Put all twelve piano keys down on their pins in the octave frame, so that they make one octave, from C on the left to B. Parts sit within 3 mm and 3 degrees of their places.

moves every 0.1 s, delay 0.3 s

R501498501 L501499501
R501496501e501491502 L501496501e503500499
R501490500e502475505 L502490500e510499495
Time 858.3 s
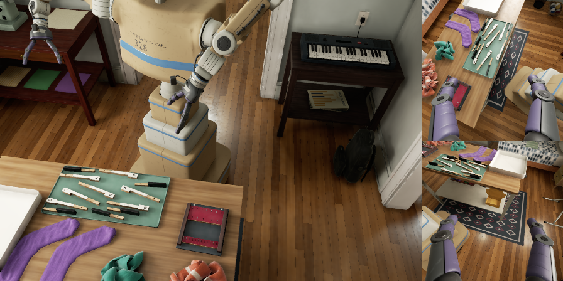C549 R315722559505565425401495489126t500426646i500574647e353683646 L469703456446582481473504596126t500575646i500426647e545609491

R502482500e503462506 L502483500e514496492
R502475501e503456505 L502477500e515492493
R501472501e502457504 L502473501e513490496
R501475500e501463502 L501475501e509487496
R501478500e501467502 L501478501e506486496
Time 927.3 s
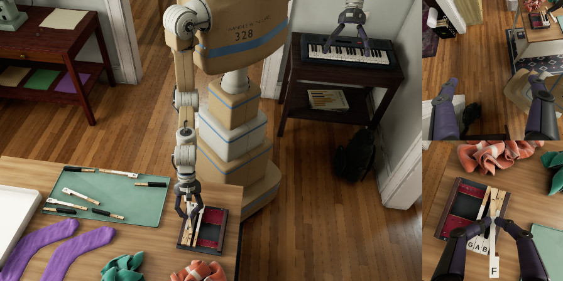C549 R483765394502590456400499494003t500491645i500510646e477716485 L624678515493582443402504519126t500575646i500426647e636593601

R513505490500509501500
R510506492500507500500
R508508493500506500500
R505508494
R502507496501501501500
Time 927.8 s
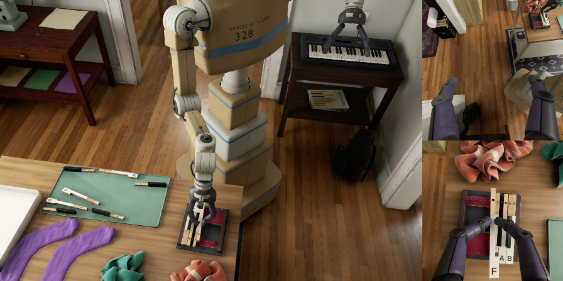C549 R492767389493590458401499514003t500491645i500510646e477713476 L624678515493582443402504519126t500575646i500426647e636593601

R500505498
R499503498500500500500
R499502498
hold
hold
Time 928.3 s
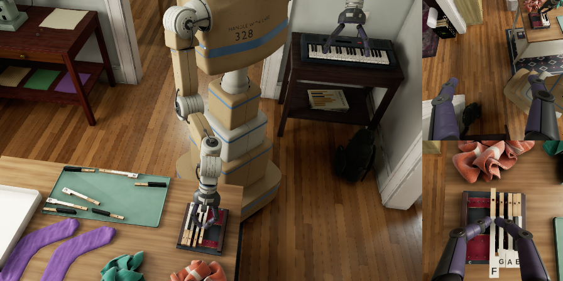C549 R494770388490591459402498519003t500491645i500510646e479711473 L624678515493582443402504519126t500575646i500426647e636593601

R499504498501501500500
R500507497501502500500
R500507497501502501500
R500506497
R499506497500500500500
R499507498
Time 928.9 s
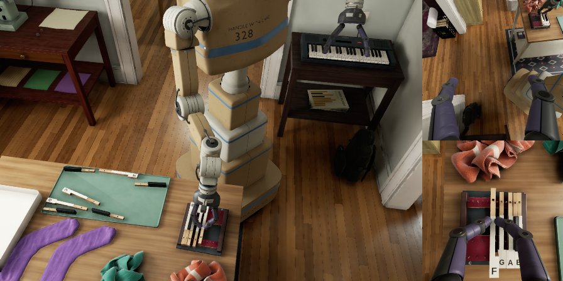C549 R494771388490591459402498520003t500491645i500510646e480711473 L624678515493582443402504519126t500575646i500426647e636593601

R499506498500499500500
R499504498501499500500
hold
hold
Rt500518491i500472484
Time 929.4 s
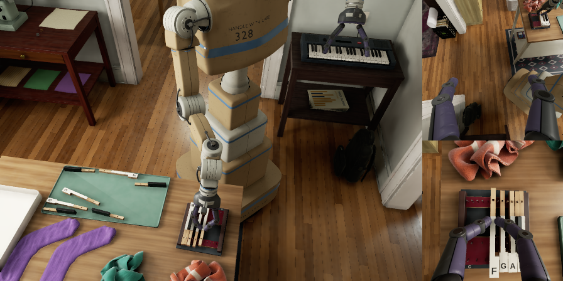C549 R494773387489591459402498520003t500491645i500510646e481711472 L624678515493582443402504519126t500575646i500426647e636593601

R499503498t500506498i500490496
Rt500499500i500501500
Rt500497500i500503500
R499501497t500496499i500504499
R499500498t500493500i500506500
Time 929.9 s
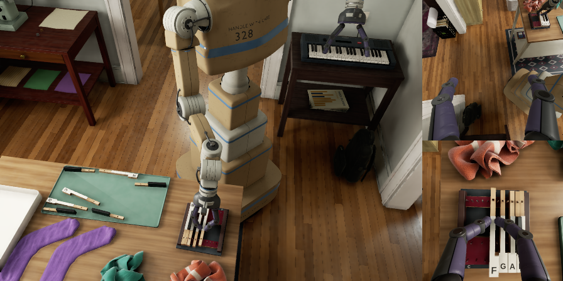C549 R494773387490591460402498520004t500490645i500510646e481711472 L624678515493582443402504519126t500575646i500426647e636593601

R499497498t500495500
R498493498t500497501
R494485500500502500500
R488481503499504499500
R476482510498509497500
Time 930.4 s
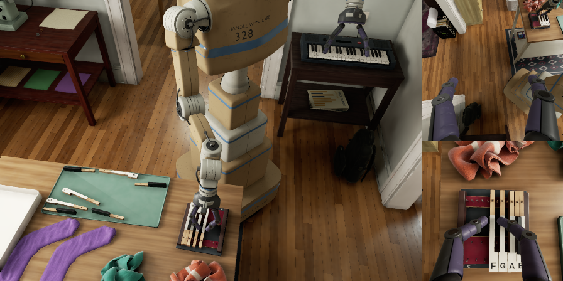C549 R494773387490591460402498520018t500482645i500517646e480711472 L624678515493582443402504519126t500575646i500426647e636593601

R463488516498514496500
R454493521497517495500e470509528
R451497523497518495500
R450500524497519496500
R450502526497520496500
